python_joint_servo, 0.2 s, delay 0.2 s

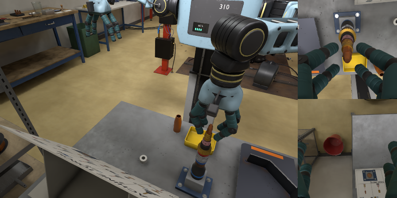R joints 6 108 12 117 -66 98 120, 365 -372 347, 0 0 -100, 0 100 0, 112, tips 19 -66 131, 19 66 131, -19 66 131, -19 -66 131. L joints 94 23 -89 67 -88 93 -48, 573 124 241, 1 0 -100, -4 -100 0, 24, tips 19 20 131, 19 -20 131, -19 -20 131, -19 20 131. Torso joints 787. Base. Camera 914 136 554, -71 -39 -59, -48 88 0
right.servo_j([0.105, 1.877, 0.214, 2.039, -1.150, 1.705, 2.087])
right.gripper.move(0.112)
right.move_thumb(0.019, -0.066, 0.131)
right.move_index(0.019, 0.066, 0.131)
right.move_middle(-0.019, 0.066, 0.131)
right.move_ring(-0.019, -0.066, 0.131)
left.servo_j([1.636, 0.403, -1.555, 1.177, -1.537, 1.627, -0.838])
left.gripper.move(0.024)
left.move_thumb(0.019, 0.020, 0.131)
left.move_index(0.019, -0.020, 0.131)
left.move_middle(-0.019, -0.020, 0.131)
left.move_ring(-0.019, 0.020, 0.131)
torso.move(0.787)
base.move(0.000, 0.000, 0.000)

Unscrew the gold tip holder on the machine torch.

left.servo_j([1.627, 0.405, -1.541, 1.114, -1.548, 1.635, -2.029])
